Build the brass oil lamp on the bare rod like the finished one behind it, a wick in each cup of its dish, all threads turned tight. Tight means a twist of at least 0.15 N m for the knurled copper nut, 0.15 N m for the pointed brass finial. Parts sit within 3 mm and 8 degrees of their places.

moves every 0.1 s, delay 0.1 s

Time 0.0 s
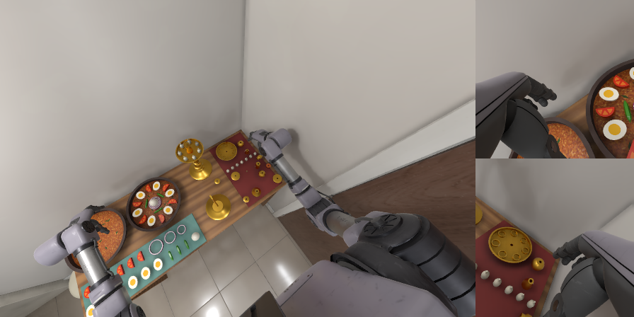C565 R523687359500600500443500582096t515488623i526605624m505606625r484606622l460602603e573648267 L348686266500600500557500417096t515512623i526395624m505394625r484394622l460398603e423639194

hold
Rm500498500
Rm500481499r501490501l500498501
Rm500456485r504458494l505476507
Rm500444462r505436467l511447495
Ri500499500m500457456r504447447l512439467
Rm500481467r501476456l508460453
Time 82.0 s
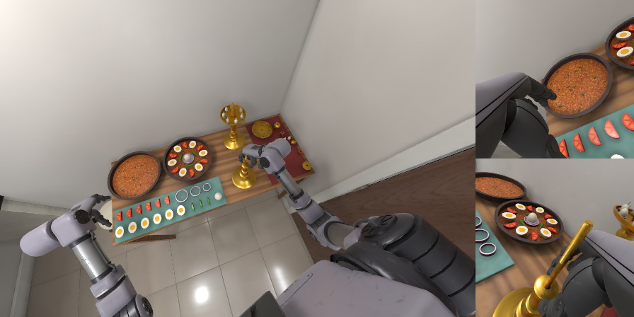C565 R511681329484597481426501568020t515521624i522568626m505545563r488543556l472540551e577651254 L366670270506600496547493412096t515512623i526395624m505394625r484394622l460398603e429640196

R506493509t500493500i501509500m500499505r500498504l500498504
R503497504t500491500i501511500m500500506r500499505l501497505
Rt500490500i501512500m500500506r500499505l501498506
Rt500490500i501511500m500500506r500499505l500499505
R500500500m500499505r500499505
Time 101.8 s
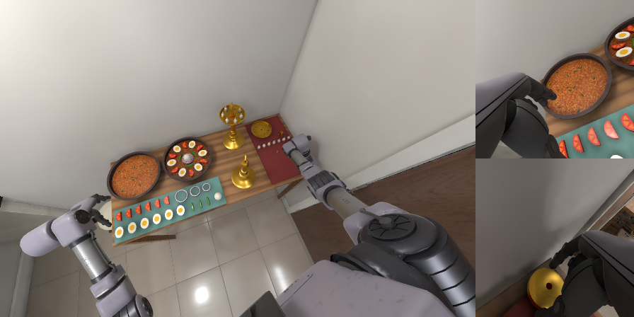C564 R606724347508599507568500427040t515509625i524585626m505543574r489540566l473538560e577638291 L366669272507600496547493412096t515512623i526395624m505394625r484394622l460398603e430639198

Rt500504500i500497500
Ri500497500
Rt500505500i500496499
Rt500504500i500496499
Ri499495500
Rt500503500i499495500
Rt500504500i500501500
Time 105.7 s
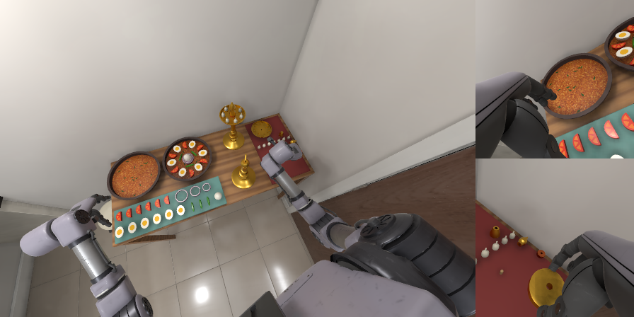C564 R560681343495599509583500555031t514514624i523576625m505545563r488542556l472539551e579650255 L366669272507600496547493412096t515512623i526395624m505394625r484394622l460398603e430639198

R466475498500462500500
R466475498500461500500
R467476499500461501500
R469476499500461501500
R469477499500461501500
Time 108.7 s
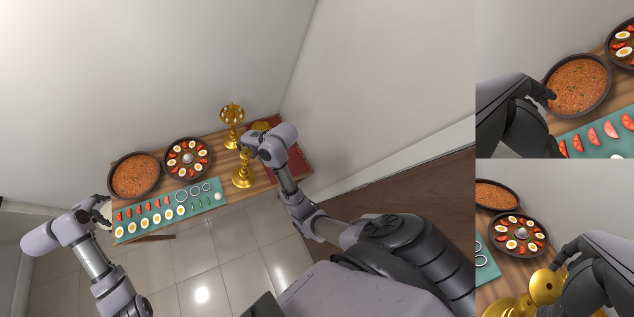C564 R510651331493599493425499567031t514514624i523576625m505545563r488543556l472540551e563650263 L366669272507600496547493412096t515512623i526395624m505394625r484394622l460398603e430639198

hold
R500508500
R500517499
R500523499
R500524500
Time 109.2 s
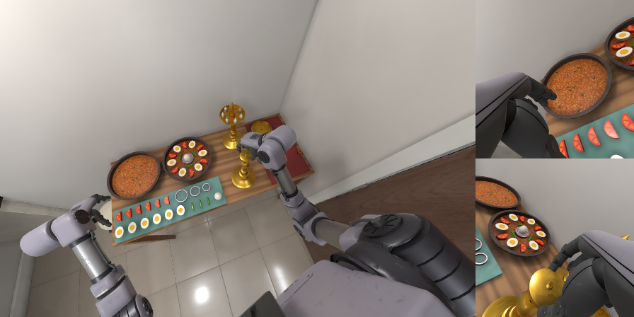C564 R510656331493599493425499567031t514514624i523576625m505545563r488543556l472540551e564651260 L366669272507600496547493412096t515512623i526395624m505394625r484394622l460398603e430639198

R500519500
R500514500
R500506500500500500500
R500502500
hold
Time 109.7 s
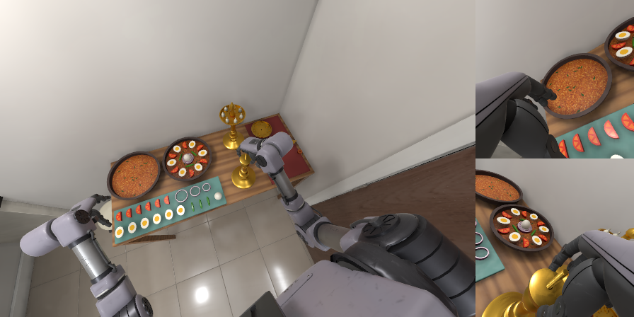C564 R510664331493599493425499566031t514514624i523576625m505545563r488543556l472540551e566652256 L366669272507600496547493412096t515512623i526395624m505394625r484394622l460398603e430639198

hold
R500506500
R500512501
R500513500t506528494
R500509500
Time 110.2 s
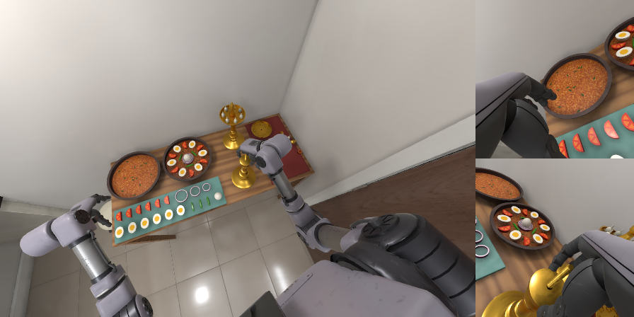C564 R510667331493599492425500567031t514514624i523576625m505545563r488543556l472540551e566652255 L366669272507600496547493412096t515512623i526395624m505394625r484394622l460398603e430639198

R500504500
hold
hold
R500501500500499500500t503522496i498479495
R500501500500498500500t501507499i499493499
R500501500t500499500i500501500
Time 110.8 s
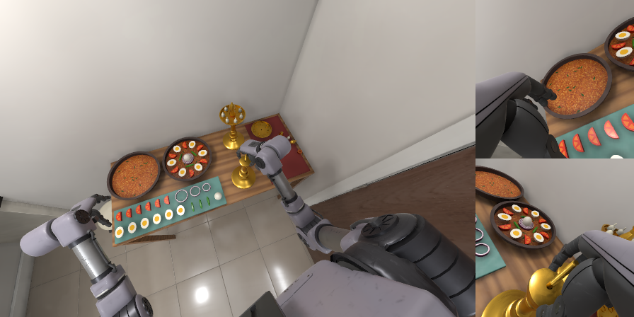C564 R510669331493599493425499566031t515514624i523576625m505545563r488543556l472540551e567652254 L366669272507600496547493412096t515512623i526395624m505394625r484394622l460398603e430639198

hold
Rt500499500
R501500501i500501500
R505493507t500498500i500503500
R510485514t500494500i500507500m500499503r500499503l500499502
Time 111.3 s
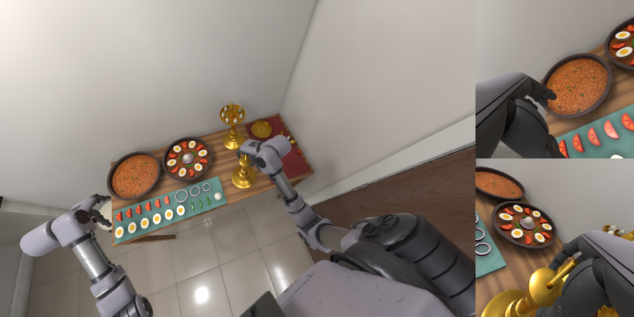C564 R510669331493599492424500565035t515512624i523578626m505545563r488543556l472540551e567652254 L366669272507600496547493412096t515512623i526395624m505394625r484394622l460398603e430639198

R514478521i501508500m500499507r500499505l500499504
R516475524i500505500m500498507r500499505l500499504
R517475524t500499500m500500506r500499505l500499505
R516476522m500500505r500499504l500499504
R512482517r500498504l500499504
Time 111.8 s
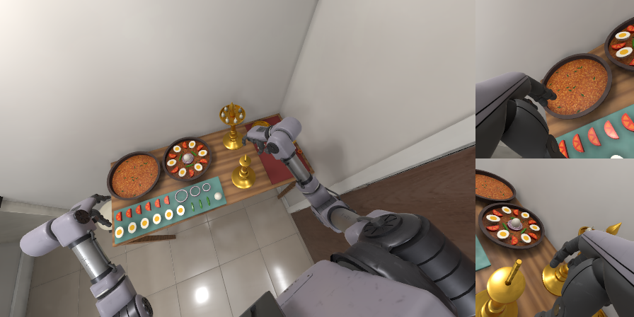C564 R518657343493599492424500565043t515506624i524586626m505543571r488541562l473539556e581646271 L366669272507600496547493412096t515512623i526395624m505394625r484394622l460398603e430639198

R507489510r500499503
R503496504
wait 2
R500500500
hold
Rt500498501i500503501m500500505
Rt500493501i501510501m500502521
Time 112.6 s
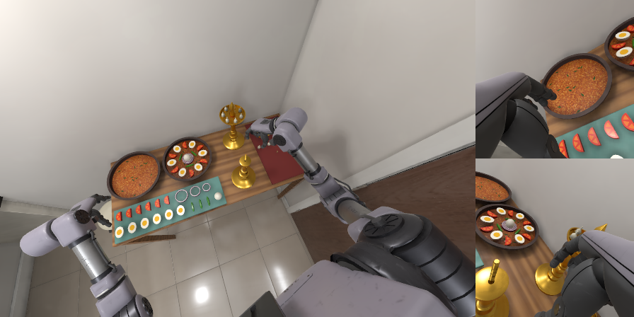C564 R521653347493599492424499565043t515506624i524586626m505543574r489540566l473538559e588641279 L366669272507600496547493412096t515512623i526395624m505394625r484394622l460398603e430639198

Rt500486500i501512500m500522542
Rt501485498i502515498m500555545
Rt501488498i501511498m500554530
Rm500542509
Rm500519500
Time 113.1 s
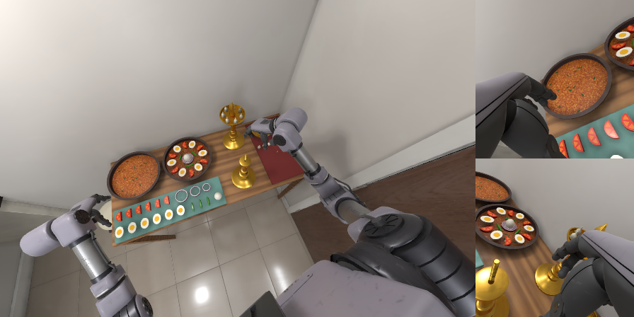C564 R520653347493599492424499565090t515490624i526604625m505587625r489540566l473538559e588641279 L366669272507600496547493412096t515512623i526395624m505394625r484394622l460398603e430639198

hold
R501501501t500502501i500498501m500497500
R508506504500502499500t500505501i500495501m500491500
R518512508499506498500t500508501i499492501m500488500
R530520513498513497500t500511501i499491500m500489500
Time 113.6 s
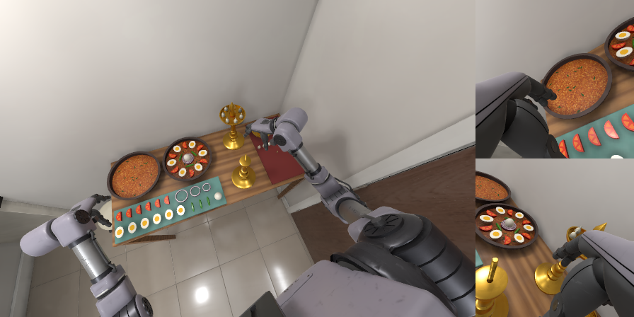C564 R522654348493599493425500566096t515489623i526603625m505601625r489540566l473538559e590641279 L366669272507600496547493412096t515512623i526395624m505394625r484394622l460398603e430639198

R539527517497519496500t500512501i499490500m500489500
R544530519496525495500i499490500m500489500
R546532521495529494500i499489500m500489500
R546532521494529494500t499502498i499489500m500489500
R545531521494527495500t499505499i499489500m500489500
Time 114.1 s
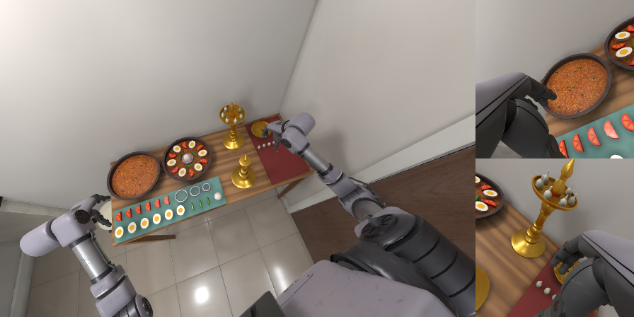C564 R543668357497599487456511589066t516504625i524587626m505583625r489540566l473538559e603635277 L366669272507600496547493412096t515512623i526395624m505394625r484394622l460398603e430639198

R541528519495522496500t500508500i499490500m500488500
R534523515496516498500t500510500i499489500m500488500
R523516510498510499500t500511500i499489500m500489500
R513508506500504499500t500511500i499489500m500495500
R505504502500501499500t500511500i499494500m500497500
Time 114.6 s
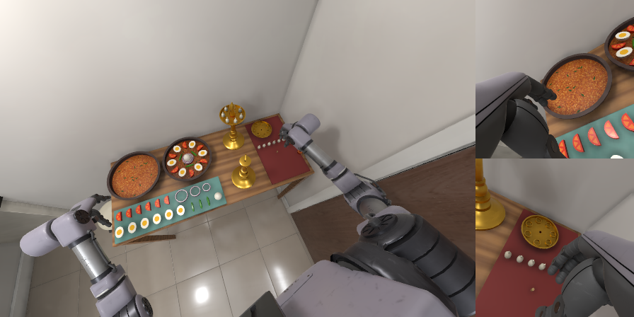C564 R563681366496598479491521597039t515514625i523570626m505566626r489540566l473538559e606633279 L366669272507600496547493412096t515512623i526395624m505394625r484394622l460398603e430639198

R501501501t500511500i500496500
hold
Rt501506499i500495499m500496499r500500499
Rt500501500i500499500m500499500r500499500 B501499501
Rt500503500 B506495508
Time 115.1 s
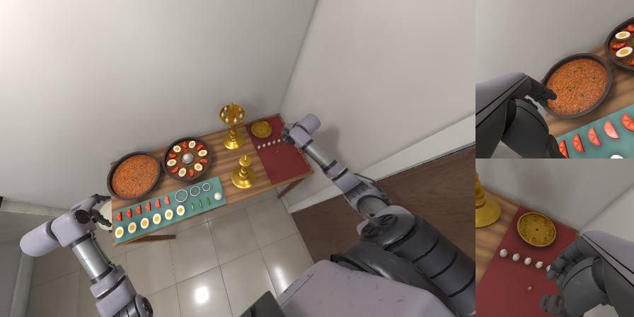C564 R564682366497598479492521597019t515528624i522562626m505562625r489540566l473538559e606632279 L366669272507600496547493412096t515512623i526395624m505394625r484394622l460398603e430639198

Rt500507498i500498499m500498499r500500499l500500499 B517487521
Rt500502500i500501500m500501500r500501500l500499500 B530477535
B540470547
Rt500498501r500500501l500500501 B545466553
B545466554
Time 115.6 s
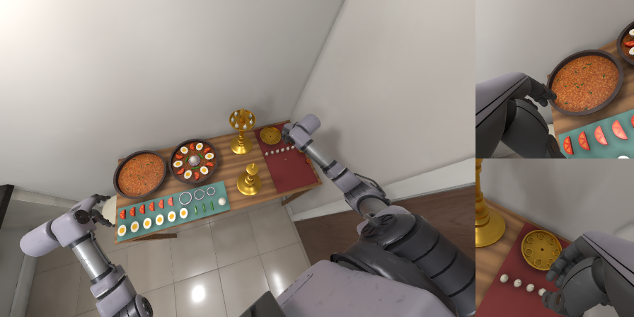C565 R561682369498598479490520597015t515532624i522562625m505561625r489540565l473537559e604633283 L365669271507600496549494413096t515512623i526395624m505394625r484394622l460398603e430639199

B542469551
B535474543
B524482529
B511491514
hold
